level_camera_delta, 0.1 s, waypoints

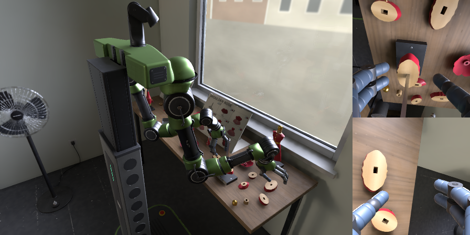R 498 823 797, 59 80 -13, 61 -54 -58, 68, tips 0 -43 145, 12 42 147, -12 42 147. L 245 794 999, 13 95 -29, 86 3 51, 64, tips 0 41 145, 12 -41 147, -12 -41 147. Base. Camera 1737, -1 49 87, 100 2 0

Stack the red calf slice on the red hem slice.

R513538552519552549499t500500500i500500499m500500499 L500499500499501500499t500500500i500500500m500500500 B500500500
